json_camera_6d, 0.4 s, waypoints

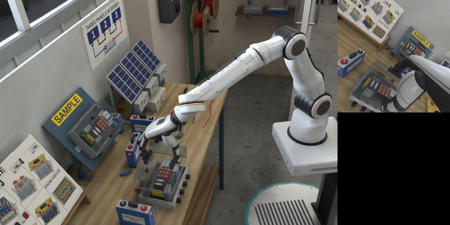R -30 173 1358, 9 81 58, -94 -12 31, 115, tips 22 0 177, 34 136 178, 9 136 178, -14 60 79, -31 59 72. Base. Camera 1102, -9 -81 -58
{"arm": {"position": [-0.030, 0.173, 1.358], "rotation": [-0.317, 0.579, -0.751, -0.944, -0.116, 0.309], "gripper": 0.115, "thumb": [0.022, 0.000, 0.177], "index": [0.034, 0.136, 0.178], "middle": [0.009, 0.136, 0.178], "ring": [-0.014, 0.060, 0.079], "little": [-0.031, 0.059, 0.072]}, "base": [0.000, 0.000, 0.000]}

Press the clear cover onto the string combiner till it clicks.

{"arm": {"position": [-0.027, 0.200, 1.378], "rotation": [-0.317, 0.579, -0.751, -0.944, -0.115, 0.310], "gripper": 0.100, "thumb": [0.025, 0.064, 0.168], "index": [0.032, 0.101, 0.178], "middle": [0.008, 0.105, 0.175], "ring": [-0.014, 0.061, 0.079], "little": [-0.030, 0.059, 0.072]}, "base": [0.000, 0.000, 0.000]}
